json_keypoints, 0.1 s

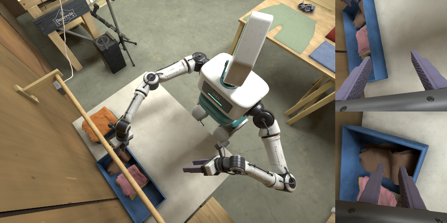R 732 -163 104, 40 6 -91, -91 -11 -41, 30. L 471 175 205, 51 -48 -71, -80 3 -60, 79. Base. Camera 611 214 1152, -24 -35 -91, -78 62 -4
{"right": {"points": [683.2, -169.5, 213.6, 754.3, -160.2, 114.2, 709.2, -165.5, 93.9]}, "left": {"points": [409.2, 232.5, 290.1, 431.3, 176.4, 175.2, 510.2, 173.0, 234.4]}, "base": [0.0, 0.0, 0.000]}

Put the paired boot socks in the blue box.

{"right": {"points": [675.2, -170.3, 231.5, 747.6, -160.8, 132.6, 699.7, -166.4, 111.1]}, "left": {"points": [409.3, 232.5, 290.2, 431.4, 176.5, 175.3, 510.3, 173.1, 234.5]}}
